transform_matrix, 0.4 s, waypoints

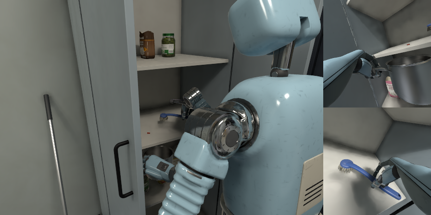R 609 -108 956, 17 9 -98, 79 -61 8, 0, tips 20 72 128, 27 106 127, 6 66 94, -12 104 123, -28 130 106. L 424 189 832, 55 -6 -83, -70 -58 -42, 0, tips 17 -85 123, 24 -97 126, 6 -93 126, -11 -94 122, -27 -113 107. Camera -234 456 1373, 84 -42 -34, -45 -89 -2
right matrix: 0.589 0.791 0.166 0.609 0.791 -0.606 0.087 -0.108 0.169 0.080 -0.982 0.956; gripper: 0.000; thumb: 0.020 0.072 0.128; index: 0.027 0.106 0.127; middle: 0.006 0.066 0.094; ring: -0.012 0.104 0.123; little: -0.028 0.130 0.106
left matrix: 0.453 -0.701 0.551 0.424 -0.815 -0.576 -0.063 0.189 0.362 -0.420 -0.832 0.832; gripper: 0.000; thumb: 0.017 -0.085 0.123; index: 0.024 -0.097 0.126; middle: 0.006 -0.093 0.126; ring: -0.011 -0.094 0.122; little: -0.027 -0.113 0.107

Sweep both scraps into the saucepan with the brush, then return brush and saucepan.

right matrix: 0.326 0.928 0.179 0.633 0.929 -0.349 0.121 -0.034 0.175 0.127 -0.976 0.940; thumb: 0.019 0.077 0.127; index: 0.027 0.102 0.127; middle: 0.005 0.065 0.095; ring: -0.012 0.102 0.122; little: -0.027 0.130 0.106
left matrix: 0.450 -0.698 0.557 0.423 -0.812 -0.579 -0.070 0.188 0.371 -0.421 -0.828 0.834; thumb: 0.018 -0.092 0.120; index: 0.023 -0.091 0.124; middle: 0.006 -0.091 0.125; ring: -0.011 -0.095 0.122
